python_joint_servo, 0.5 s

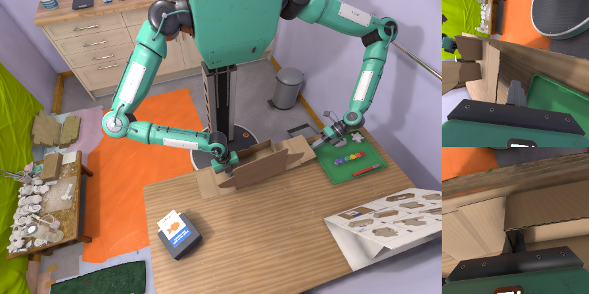R joints 40 43 -77 111 35 -65 72, 491 -122 18, 31 18 -93, -2 98 18, 3. L joints 54 63 -93 97 126 -39 0, 483 276 41, 2 -74 -67, -1 67 -74, 0. Torso joints 784. Base. Camera 874 -264 896, -52 14 -84, 30 95 -3
right.servo_j([0.700, 0.747, -1.350, 1.938, 0.618, -1.128, 1.254])
right.gripper.move(0.003)
left.servo_j([0.945, 1.107, -1.618, 1.691, 2.204, -0.682, -0.001])
left.gripper.move(0.000)
torso.move(0.784)
base.move(0.000, 0.000, 0.000)

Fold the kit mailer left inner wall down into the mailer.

right.servo_j([0.702, 0.727, -1.369, 1.914, 0.604, -1.155, 1.248])
right.gripper.move(0.000)
left.servo_j([1.069, 1.099, -1.682, 1.810, 2.107, -0.643, 0.201])
torso.move(0.782)
